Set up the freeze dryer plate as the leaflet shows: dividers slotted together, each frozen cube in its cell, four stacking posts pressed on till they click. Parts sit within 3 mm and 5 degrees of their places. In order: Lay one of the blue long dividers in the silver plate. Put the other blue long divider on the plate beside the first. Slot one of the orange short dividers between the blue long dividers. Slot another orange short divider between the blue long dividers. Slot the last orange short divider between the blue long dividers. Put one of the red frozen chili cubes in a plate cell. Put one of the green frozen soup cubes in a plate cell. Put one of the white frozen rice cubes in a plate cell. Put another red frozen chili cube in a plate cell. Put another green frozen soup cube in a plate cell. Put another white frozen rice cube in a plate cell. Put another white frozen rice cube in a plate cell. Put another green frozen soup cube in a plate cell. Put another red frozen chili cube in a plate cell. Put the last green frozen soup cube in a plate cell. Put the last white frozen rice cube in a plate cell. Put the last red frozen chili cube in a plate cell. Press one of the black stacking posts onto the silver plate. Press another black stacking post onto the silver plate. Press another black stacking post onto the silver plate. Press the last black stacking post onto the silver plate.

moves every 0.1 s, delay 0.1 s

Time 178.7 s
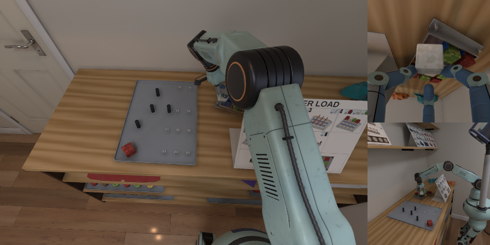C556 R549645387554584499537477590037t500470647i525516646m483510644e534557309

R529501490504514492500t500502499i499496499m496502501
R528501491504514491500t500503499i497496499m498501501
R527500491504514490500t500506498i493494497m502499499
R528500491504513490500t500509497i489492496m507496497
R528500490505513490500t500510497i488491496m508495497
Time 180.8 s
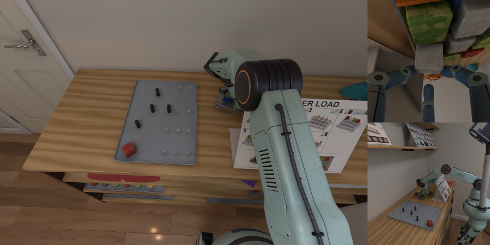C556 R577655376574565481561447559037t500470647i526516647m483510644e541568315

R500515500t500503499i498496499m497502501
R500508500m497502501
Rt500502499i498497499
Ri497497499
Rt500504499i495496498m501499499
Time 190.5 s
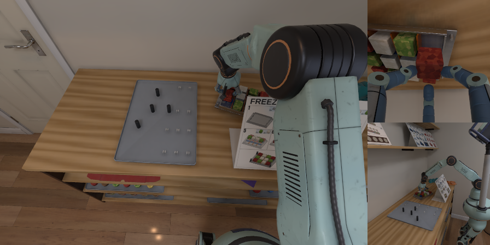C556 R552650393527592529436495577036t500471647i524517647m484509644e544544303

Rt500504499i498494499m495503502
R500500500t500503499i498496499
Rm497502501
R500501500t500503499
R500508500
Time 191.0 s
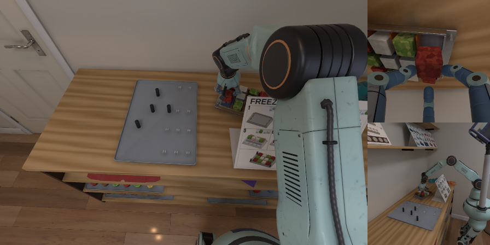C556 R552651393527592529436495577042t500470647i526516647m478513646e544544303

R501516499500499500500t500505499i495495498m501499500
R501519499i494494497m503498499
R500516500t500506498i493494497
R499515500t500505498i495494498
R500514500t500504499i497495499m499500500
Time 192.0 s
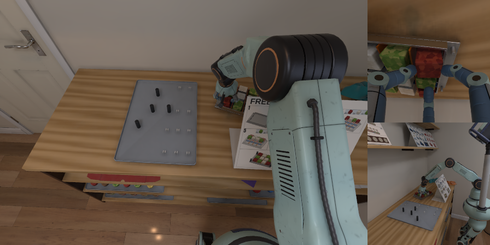C556 R552662393527592529435494576042t500470647i526516647m478513645e544550306

Ri495495498
Rt500504499i496496499
Rt500501500i499499500
Rt500499500i501500500m499501500
Rt500497500i503501500m497502500
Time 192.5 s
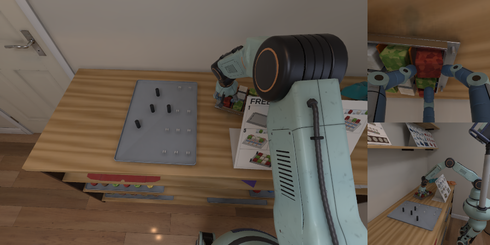C556 R552662393527592529435495576042t500469647i527516647m478513645e544550306

Rt500495500i505502500m495503500
Rt500495499i504502499m494503500
Rt500498499i502501499m494503501
hold
hold
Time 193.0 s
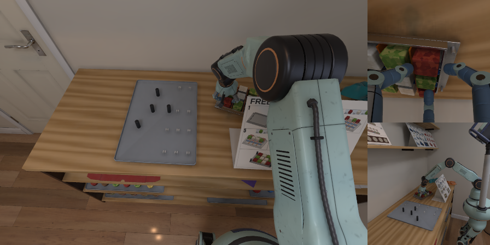C556 R552662393527592529435495576054t500464647i531518647m472516646e544550306

R500497500t500501500
R500494500
R500486500
R497478499
R486475497501503503500
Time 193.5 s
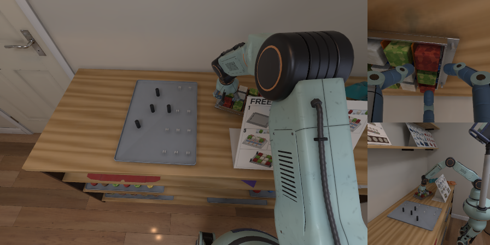C556 R552657393527592529435494576054t500465647i531518647m470517646e544548305

R473480495501506507500
R461489493501508509500
R454497492501510511500
R451502491500510512500
R452503491500510512500
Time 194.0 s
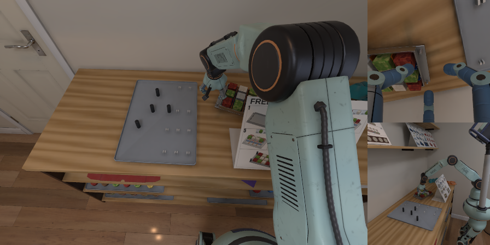C556 R533650389517594529448484584054t500465647i531518647m470517646e539543301

R451503491500510512500
R451502491500510512500
R451502491500510512500
R451502492499511512500
R452502492498510512500
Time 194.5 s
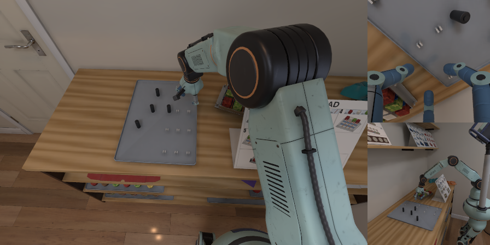C556 R505652384502596527471475592054t500465647i531518647m470517646e530543299

R452503492498510512500
R459508492499509510500
R467513494499507508500
R481517497499503505500
R493518499
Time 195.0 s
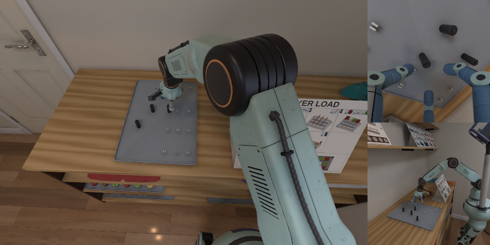C556 R483656381489596525491474596054t500465647i531518647m470517646e522547299

R499511500500500501500
hold
hold
hold
R500506500t500512500i490494500m510494500
R500512500
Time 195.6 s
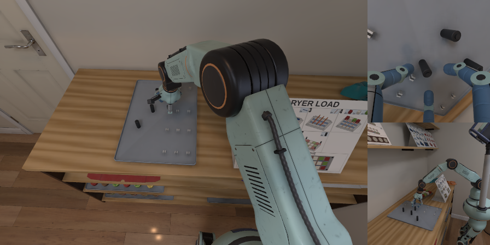C556 R482660380488596525491474596054t500465647i531518647m470517646e521550301

R500514501t500511500i490494500m510495500
R500512501t500508497i489494496m510494496
R500507500t500502500i497498500m502499500
R500502500t500509497i489494495m511494495
Rt500498501i502501501m497501501
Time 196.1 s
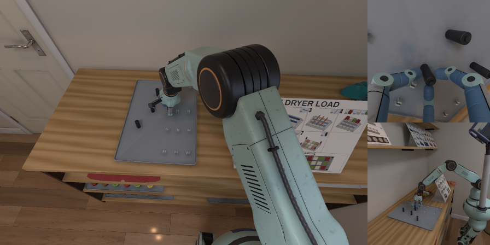C556 R482666380488596524491474596024t500479645i517510645m483510645e520553302

Rt500507497i491495496m509495496
Rt500495502i506503503m494503503
Rt500497502i504503503
Rt500495502i506504503m493504503
Ri503502501m497502501
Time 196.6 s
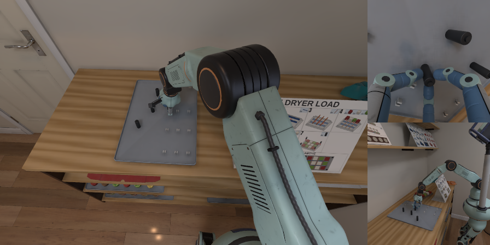C556 R482666380488596525491474596023t500480646i517510646m483509645e520553302

Rt500510500i496497500m509495500
Rt500505500i496498500m504498500
Rt500509496i487492494m512493494
Rt500504500i496498500m504498500
Rt500503500i498498499m502499500
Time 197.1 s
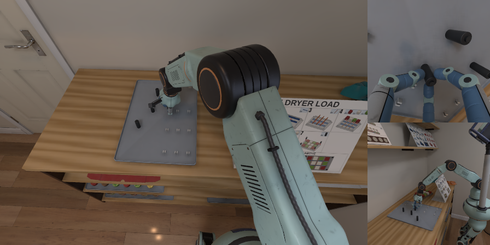C556 R482666380488596525491474596016t500484646i515509646m486508646e520553302

Rt500514493i483490490m517491490
Rt500525483i468481474m531482474
Rt500530477i463479465m536479465
Rt500529479i464479466m535480467
Rt500528480i464479467
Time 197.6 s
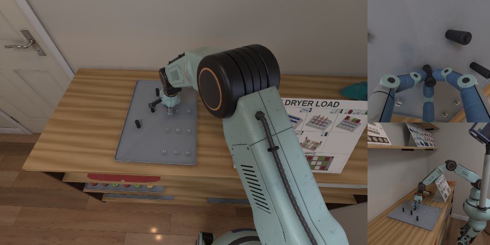C556 R482666380488596525491474596011t500488645i513508645m489506645e520553302

R500494500
R500483500
R501470500
R503461500500501500500
R514464502499503500500
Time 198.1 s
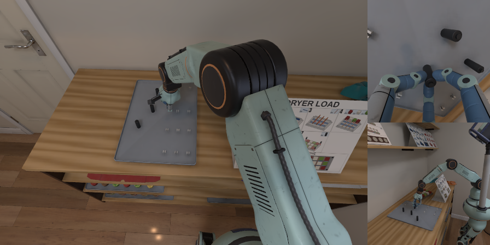C556 R482659380488596525491474596011t500488645i513508645m488507645e521549300

R533479504498506500500
R546491507498508500500
R550497508498508500500
R551500507498508500500
R551500507498509500500
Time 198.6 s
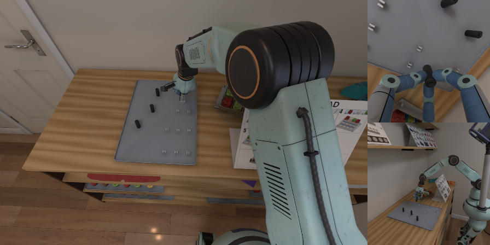C556 R500648383490597524502477597011t500488645i513508645m488507645e531542298

R551499508499509499500
R550500507499509499500
R550501507498509500500
R550500507498509500500
R550500507499509499500
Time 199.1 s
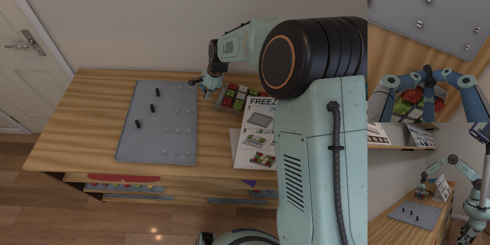C556 R528648387494597522519480596011t500488645i513508645m489507645e543541300

R550500507499509499500
R550500507499509499500
R551500508499509499500
R551500508499509499500m536481467
R551500507499509499500
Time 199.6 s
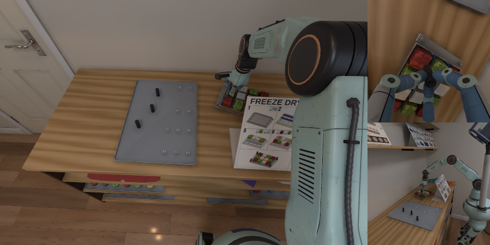C556 R556648391498598520535482592011t500488645i513508645m488507645e555543302

R551500507499509499500
R550500507499509500500
R550500507500509499500
R551500507500509499500
R551500507499509499500
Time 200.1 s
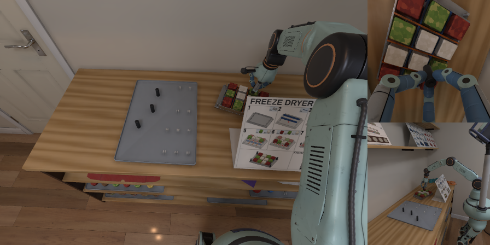C556 R585648395502598519550483585011t500488645i513508645m489507645e567550305

R551500507499509499500
R544507506500508499500
R533519505500506499500
R520525503500504499500
R507523502
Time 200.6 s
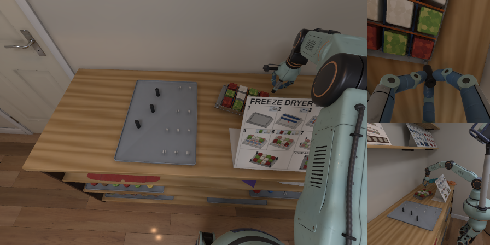C556 R609652398505599516562484577011t500488645i513508645m489507645e579563309

R501515500
R499507500
hold
hold
R499503500499500500500
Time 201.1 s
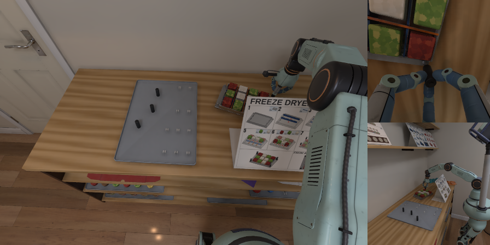C556 R611659398506598517563483576011t500488645i513508645m489507645e580567311

R498506499498500500500
R498506499
R499505500499500500500
R500505500
R500506501
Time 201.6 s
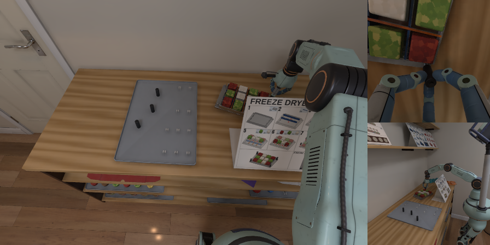C556 R611661398506599514563485576011t500488645i513508645m489507645e580569312

R500507500
R500508500
R500508500
R500508500
R500509500
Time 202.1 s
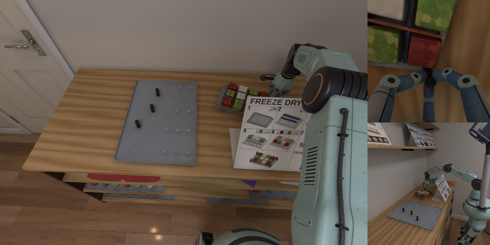C556 R611665398506599514563485576011t500488645i513508645m489507645e580571312

R500512500t500526481m536481466
R500512500
R500510500t500527481m534479468
R500506500
R500501500
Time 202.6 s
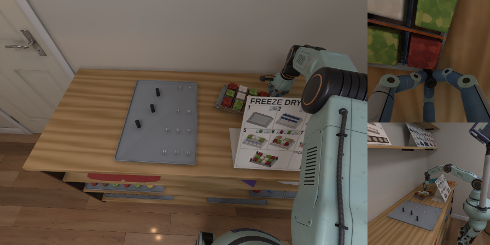C556 R611666399506599515563484576010t500489644i513508645m489507644e580572313

R500499500
R500497500
hold
R500497500
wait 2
R500496499t500515491i480488487m520489487
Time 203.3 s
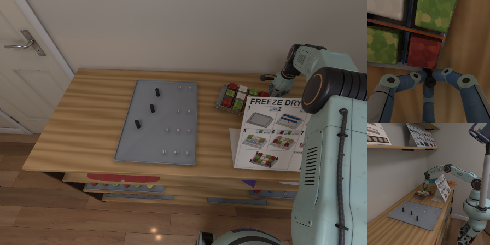C556 R610665398506599514563485576011t500488644i513508645m489506645e580572312

R500495499t500501500i499500500m501500500
R500493499t500498500i502501500m498501500
R499490499t500497500i503502500m497502500
R499484499t500495499i504502499m495503499
R499479499t500493500i505503500m494504500
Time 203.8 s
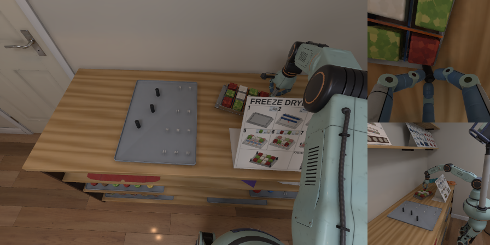C556 R610662398506599514563485576017t500485645i515509646m486508645e580570312

R494473498t500494501i504502501m495503501
R485472495499501501500i502501501
R469481490499503501500t500498501m499501501
R454492486499505502500t500499501
R448498484498506502500
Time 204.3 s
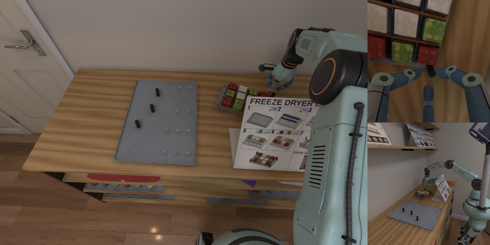C556 R600650395505599514566486574029t500478646i520511646m480511646e575559308

R448499484498506501500
R448499484498506502500
R448499484498506502500
R448499484499506502500
R448499484499506502500
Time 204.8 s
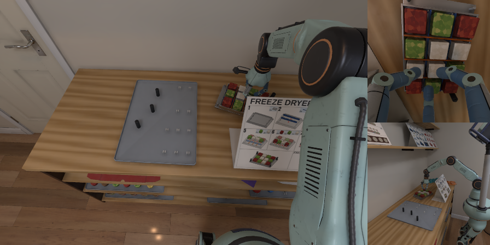C556 R572649386504599510574490566030t500477647i520511646m480511646e562546304

R449499484498506502500
R449499485498506502500
R448499485498505502500
R449499484498505501500
R448499484498506501500
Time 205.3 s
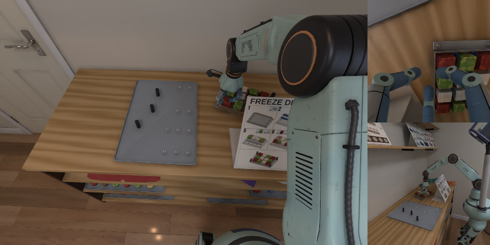C556 R543649377503600507581493558030t500477647i520511646m480511646e549540299

R448499484498506502500
R448499484498506502500
R448499484498506502500
R449500484498506501500
R448500484498506501500
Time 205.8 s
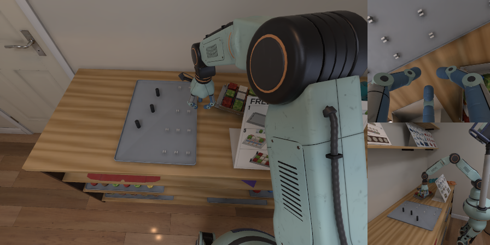C556 R514648368502600504587496548030t500477647i520511646m480511646e536538296

R448499485499505502500
R450499485499505502500
R452499485498505501500
R456499486498505501500
R466499489499504501500
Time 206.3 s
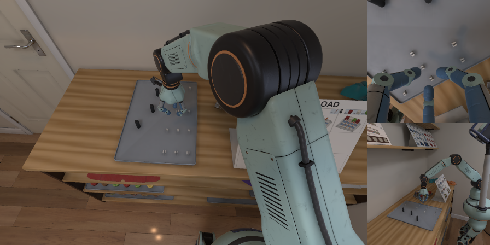C556 R487647360501600501592499539030t500477647i520511646m480511646e523540293

R476499493499503501500
R489500496
R497500499
hold
hold
hold
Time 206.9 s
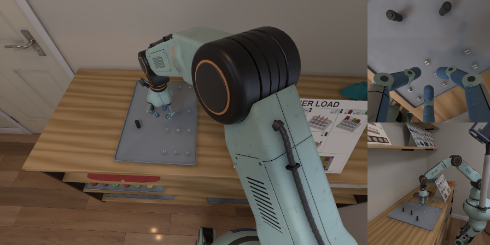C556 R478647357500600500593500536030t500477647i520511646m480511646e517541292

B500502500
B499507500
B498514500
R498501500 B498520500
B498526500
B497530500
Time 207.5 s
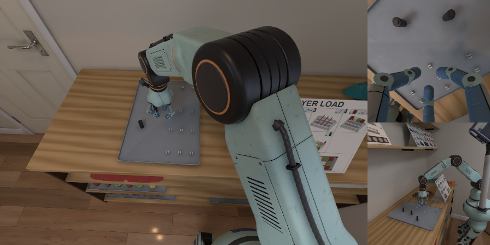C556 R478647357500600500593500536030t500477647i520511646m480511646e517541292

B496532500
B496533500
B497532500
B497529500
B498524500
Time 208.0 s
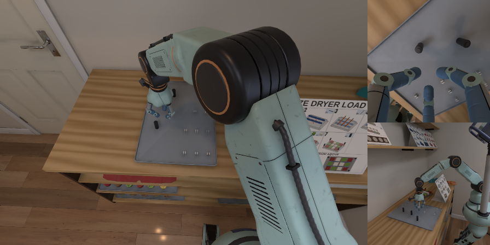C556 R478647357500600500593500536030t500477647i520511646m480511646e518541292

B498519500
B499512500
hold
hold
hold
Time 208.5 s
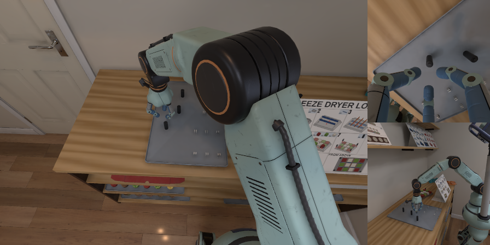C556 R478647357500600500593500536030t500477647i520511646m480511646e518541292

hold
hold
R499505500500503500500
R501510500500506500500t500504499i496497499m504498499
R501516500500509500500t500501500i500499500m500500501
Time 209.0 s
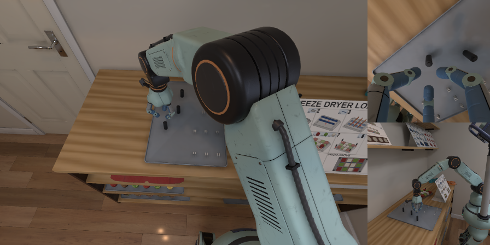C556 R478648357500600500594500534030t500477647i520511646m480511646e518542293

R500519500500511500500
R500519500500511500500i501501501m499501501
R501517500500510500500
R501513500501508500500
R500509500500506500500
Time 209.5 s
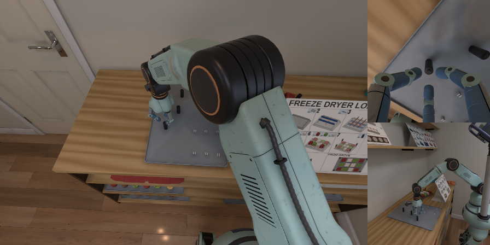C556 R478658357500600500599500516028t500478647i519511647m481511647e516546295

R500505500
R500502500500501500500
hold
hold
R500505500
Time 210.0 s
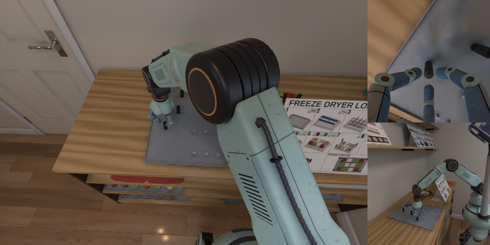C556 R478660357500600500600500510028t500478647i519511647m481511647e515547296

R500511500
R500513499
R500511499
R500506499
R500502500
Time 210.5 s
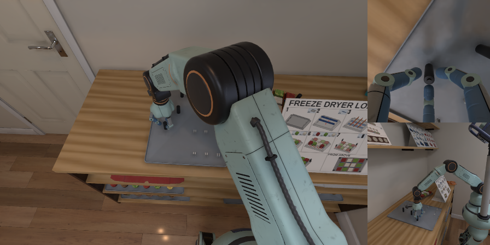C556 R478665357501600500599500510028t500478647i519511647m481511647e515550297

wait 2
Rt500511500i491495500m510494500
Rt500508497i489494495m511493495
Rt500504500i496498500m504497500
Rt500502499i496498498m504498498
Rt500516493i482490490m520490489
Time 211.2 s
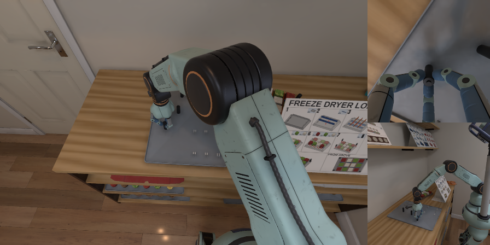C556 R478665357500600500599500510015t500484646i513508646m486507646e514550298

Rt500528483i468481474m533482473
Rt500532478i462478465m538478464
Ri463479465
Rt500530479
Ri464479466
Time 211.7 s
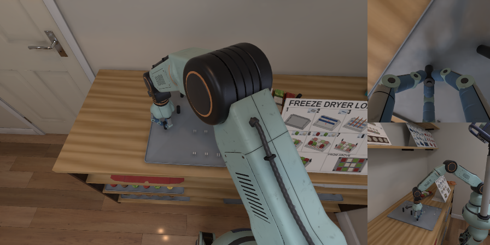C556 R478665357500600500599500510011t500488645i512507646m488507646e514550298

R500493500
R500482500
R503469500501501500500
R507459501500502500500
R519462505500505500500
